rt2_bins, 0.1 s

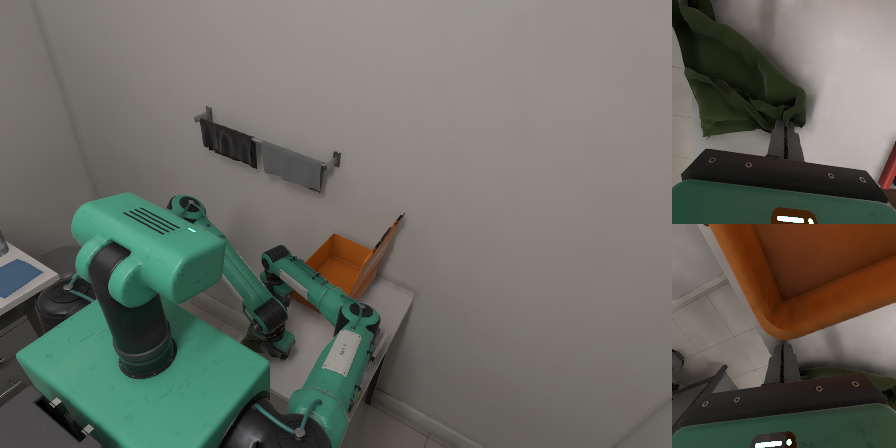R 588 154 17, 1 1 -100, -21 -98 -1, 2. L 434 34 25, 17 1 -99, 3 -100 0, 2. Base. Camera -135 -372 1063, 72 34 -61, 49 -86 10

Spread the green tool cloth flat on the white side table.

0 128 128 129 128 128 132 248 128 127 129 128 128 130 255 128 128 128
